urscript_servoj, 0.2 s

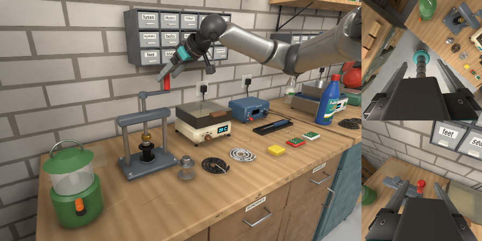R joints 22 68 -10 113 38 -78 48, 485 -431 324, 68 -32 -65, -42 -91 1, 67. L joints 139 0 -116 59 -37 98 -129, 398 -44 524, 0 0 -100, 0 -100 0, 80. Torso joints 420. Camera 265 253 461, 23 -89 -39, -97 -24 0
servoj([0.3885, 1.1862, -0.1696, 1.9711, 0.6706, -1.3549, 0.8442]) # right
rq_move(42) # right
servoj([2.4228, -0.0081, -2.0226, 1.0257, -0.6378, 1.7111, -2.2432]) # left
rq_move(0) # left
set_torso([0.420])

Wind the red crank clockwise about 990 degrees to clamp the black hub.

servoj([0.4191, 1.1371, -0.2105, 1.8915, 0.6271, -1.3028, 0.8078]) # right
rq_move(128) # right
